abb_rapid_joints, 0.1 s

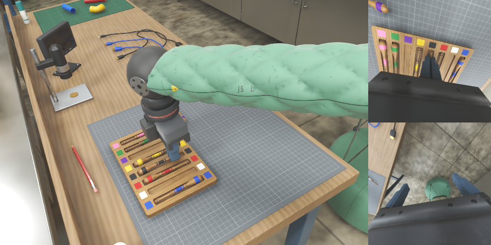R joints 90 23 -64 100 94 -115 77, 725 13 224, 0 0 -100, 0 -100 0, 110. L joints -49 110 41 90 105 -81 -123, 736 665 26, -4 -4 -100, -70 71 0, 2. Torso joints 460. Camera 549 1073 501, 26 -71 -66, -96 -27 -9
T_ROB_R: MoveAbsJ [89.6,22.9,-63.9,99.6,93.8,-115.4,77.4], vmax, fine, tool0;
T_ROB_R: g_MoveTo 110.0;
T_ROB_L: MoveAbsJ [-49.3,109.8,40.9,89.8,105.5,-81.4,-123.0], vmax, fine, tool0;
T_ROB_L: g_MoveTo 2.4;
Set_torso [460.2];

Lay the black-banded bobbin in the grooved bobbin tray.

T_ROB_L: MoveAbsJ [-49.3,109.9,40.8,89.9,105.1,-81.2,-122.8], vmax, fine, tool0;
T_ROB_L: g_MoveTo 17.4;
